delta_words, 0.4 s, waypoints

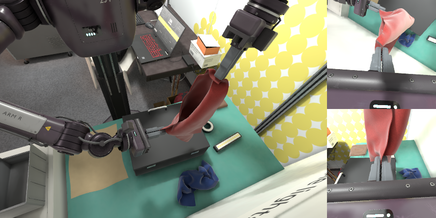R 23 508 263, 87 29 40, 42 1 -91, 2. L 149 246 281, -29 93 -24, 69 37 62, 2. Base. Camera 848, 5 82 58, 100 -6 0

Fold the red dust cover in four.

R left 8 up 13 near 8 tipnear 3 cw 1 tipleft 7 close 2 L right 20 down 9 away 6 tipaway 2 ccw 14 tipright 3 close 1 B500500500
